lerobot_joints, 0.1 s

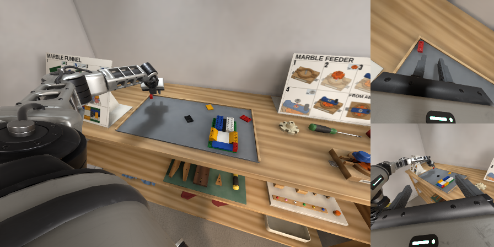R joints 26 41 18 116 -58 85 -32, 370 -212 1133, 18 98 -10, 98 -18 1, 110. L joints 66 75 -74 68 -125 53 52, 511 661 872, 44 48 -76, 73 -68 -1, 30. Torso joints 355. Base. Head 43 40. Camera 102 58 1238, 56 52 -64, 68 -74 0
{"right_j1.pos": 26.3, "right_j2.pos": 40.9, "right_j3.pos": 18.3, "right_j4.pos": 115.7, "right_j5.pos": -57.7, "right_j6.pos": 85.1, "right_j7.pos": -32.1, "right_grip.pos": 100, "left_j1.pos": 66.4, "left_j2.pos": 74.8, "left_j3.pos": -74.0, "left_j4.pos": 67.9, "left_j5.pos": -124.7, "left_j6.pos": 52.8, "left_j7.pos": 52.4, "left_grip.pos": 27, "t1.pos": 355.3, "forward.pos": 0.0, "left.pos": 0.0, "turn_left.pos": 0.0, "pan.pos": 42.6, "tilt.pos": 40.2}

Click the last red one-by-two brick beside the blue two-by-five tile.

{"right_j1.pos": 26.2, "right_j2.pos": 40.9, "right_j3.pos": 18.3, "right_j4.pos": 115.7, "right_j5.pos": -57.7, "right_j6.pos": 85.1, "right_j7.pos": -32.3, "right_grip.pos": 100, "left_j1.pos": 67.1, "left_j2.pos": 70.5, "left_j3.pos": -73.5, "left_j4.pos": 53.1, "left_j5.pos": -120.6, "left_j6.pos": 47.6, "left_j7.pos": 43.4, "left_grip.pos": 27, "t1.pos": 356.2, "forward.pos": 0.0, "left.pos": -0.1, "turn_left.pos": 0.0, "pan.pos": 42.5, "tilt.pos": 40.1}
